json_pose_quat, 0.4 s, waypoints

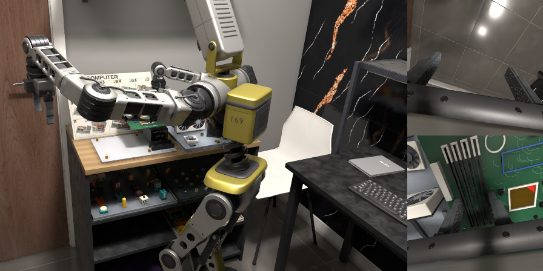R 457 -208 135, -1 0 -100, 57 82 -1, 43. L 433 443 333, 0 0 -100, -92 39 0, 110. Base. Camera -513 1184 798, 42 -81 -41, -87 -49 7
{"right": {"position": [0.457, -0.208, 0.135], "rotation": [0.002, -0.296, -0.955, 0.003], "gripper": 0.043}, "left": {"position": [0.433, 0.443, 0.333], "rotation": [0.000, -0.553, 0.833, -0.001], "gripper": 0.110}, "base": [0.000, 0.000, 0.000]}

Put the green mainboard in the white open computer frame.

{"right": {"position": [0.505, -0.111, 0.104], "rotation": [-0.001, -0.295, -0.956, -0.007], "gripper": 0.033}}
